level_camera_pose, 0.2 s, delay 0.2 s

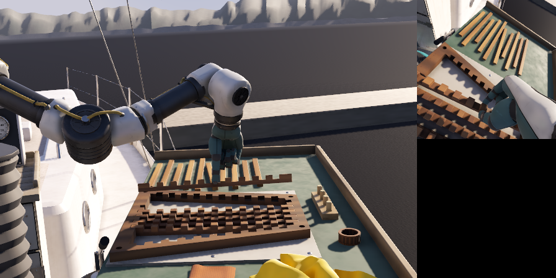R -1 357 1204, -16 95 -26, 4 27 96, 4, tips 14 34 124, 16 60 125, 7 45 63, -10 43 55, -22 42 51. Base. Camera 448, -1 21 98, 100 5 0
R500589551484595474504527596004t500500500i500500500m500500500r500500500l500500500 B500500500

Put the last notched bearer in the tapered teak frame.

R501590552484595473504528596000t502509497i501491497 B499501496
